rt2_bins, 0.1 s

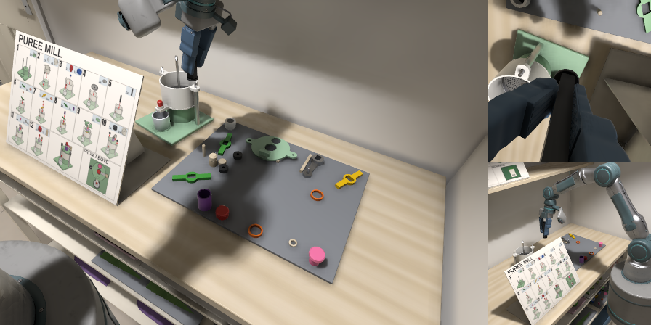R 604 129 244, 0 25 -97, -100 1 0, 13. Base. Camera 113 -322 546, 64 36 -68, 54 -84 6

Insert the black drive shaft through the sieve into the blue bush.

0 137 144 129 128 128 124 234 128 128 128
